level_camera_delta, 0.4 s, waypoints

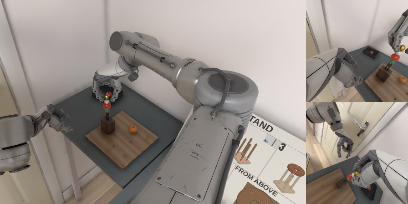R -100 555 624, 1 100 0, -98 0 20, 20, tips 16 33 135, 26 68 136, 7 69 135, -11 43 71. L -227 648 573, 61 74 27, 41 0 -91, 15, tips 15 -29 134, 16 -73 136, 7 -47 80, -11 -43 71. Base. Camera 737, 7 67 74, 99 -10 0

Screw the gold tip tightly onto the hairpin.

R497500500499450500480t501510498i499493499m500494499r500500499 L498500501500500500501t500500500i500500500m500500500r500500500 B500500499
